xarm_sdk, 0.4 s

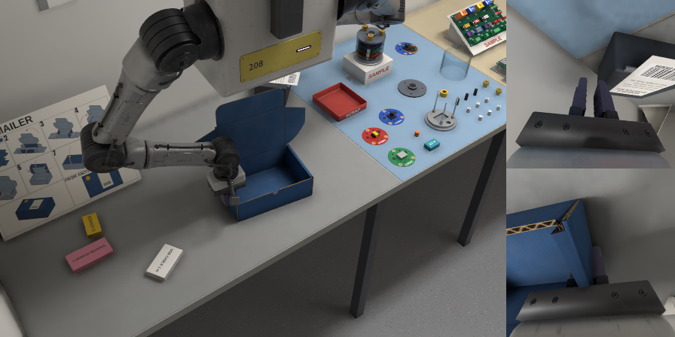R -30 -97 847, 0 0 -100, -8 -100 0, 9. L -456 355 921, -31 -36 -88, 75 -66 0, 15. Base. Camera 1056 -610 2151, -62 34 -70, 50 87 -2
right.set_servo_cartesian([-30.3, -97.4, 846.8, -179.8, 0.0, -4.5])
right.set_gripper_position(83)
left.set_servo_cartesian([-456.3, 354.5, 920.6, 179.7, 28.4, 48.6])
left.set_gripper_position(138)
base.move(0.0, 0.0, 0.0)

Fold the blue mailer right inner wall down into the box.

right.set_servo_cartesian([-29.6, -97.5, 846.6, -179.8, 0.0, -4.4])
right.set_gripper_position(55)
left.set_servo_cartesian([-451.1, 350.5, 875.3, 179.9, 28.1, 48.6])
base.move(0.0, 0.2, 0.0)
